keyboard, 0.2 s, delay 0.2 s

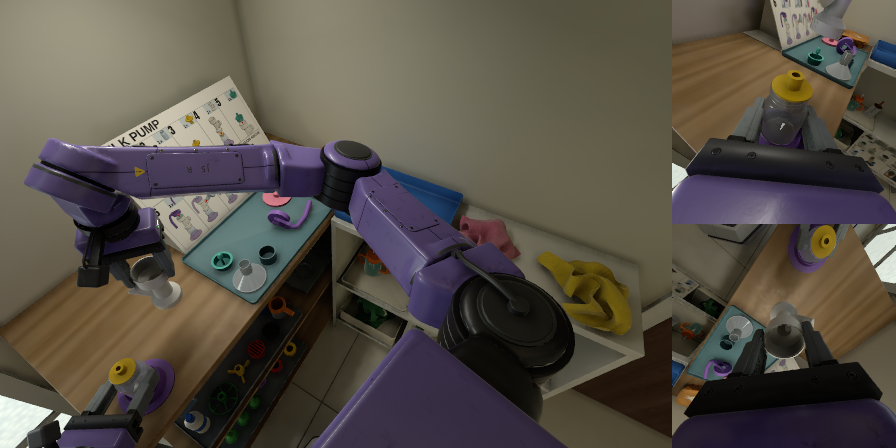R -312 442 278, -7 100 1, -92 -7 -38, 50. L -362 600 153, -3 32 95, 100 0 3, 53. Base. Camera 1402, 0 75 66, 100 0 0

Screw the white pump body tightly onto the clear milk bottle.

R> a5 r1 s19 q9 l1 x12 L> x13
